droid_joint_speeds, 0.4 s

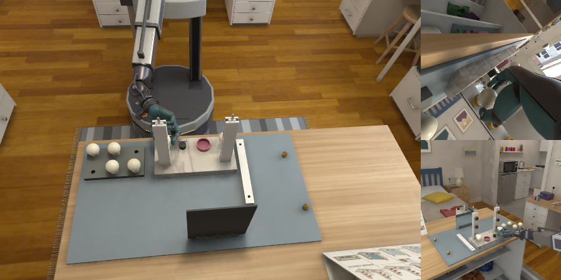R joints 6 68 143 -77 43 -40, 812 48 89, 100 1 8, 1 95 -30, 50, tips 15 15 122, 24 80 123, 6 80 123, -9 31 79, -18 32 70. Torso joints 638. Base. Camera 1414 148 973, -56 6 -83, 4 100 5

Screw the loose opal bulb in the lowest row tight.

[-0.01, 0.00, -0.002, -0.03, -0.02, -0.01, 0.46, 0.000, 0.000, 0.000, 0.000, 0.000, 0.000, 0.000, 0.000, 0.000, 0.000, 0.000, 0.000, 0.000, 0.000, 0.000, 0.000, 0.000, 0.000, 0.000]
